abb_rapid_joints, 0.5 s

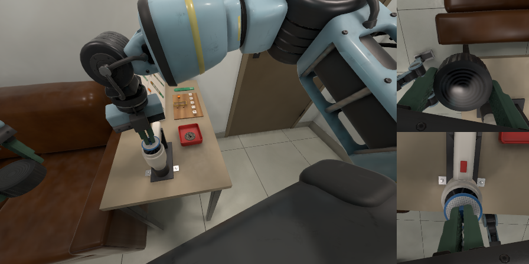R joints 146 10 -107 93 -64 78 73, 476 3 972, 0 -1 -100, 5 -100 1, 5. L joints 141 55 -93 114 106 -98 121, 451 259 1007, 0 1 -100, 87 -49 -1, 68. Torso joints 362. Base. Head -23 48. Camera 203 -31 1262, 62 -27 -74, -40 -92 0
T_ROB_R: MoveAbsJ [146.4,10.2,-107.2,92.5,-64.3,78.4,73.0], vmax, fine, tool0;
T_ROB_R: g_MoveTo 4.8;
T_ROB_L: MoveAbsJ [140.6,54.7,-93.1,114.2,106.1,-97.9,121.1], vmax, fine, tool0;
T_ROB_L: g_MoveTo 67.7;
Set_torso [361.9];
Set_base [0.0,0.0,0.0];
Set_head [-23.3,47.6];

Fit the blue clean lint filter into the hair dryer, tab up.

T_ROB_R: MoveAbsJ [145.8,9.9,-107.5,92.6,-65.0,77.6,73.4], vmax, fine, tool0;
T_ROB_R: g_MoveTo 0.0;
T_ROB_L: g_MoveTo 58.3;
Set_base [0.0,-0.1,0.0];
